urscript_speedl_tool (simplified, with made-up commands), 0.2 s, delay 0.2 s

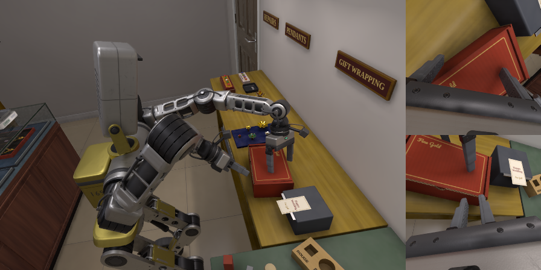R 57 622 590, 75 65 -10, 23 -41 -88, 22. L 200 653 638, -1 95 -32, -75 -22 -62, 110. Base. Camera 728, -9 60 80, 99 14 0

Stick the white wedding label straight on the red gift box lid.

right: speedl(in_tool([-0.054, 0.086, 0.021, -0.16, -0.08, -0.69]), a=5)
right: rq_move(204)
left: speedl(in_tool([0.003, 0.000, -0.128, 0.01, 0.01, -0.22]), a=5)
left: rq_move(93)
set_base([0.000, 0.000, 0.00])
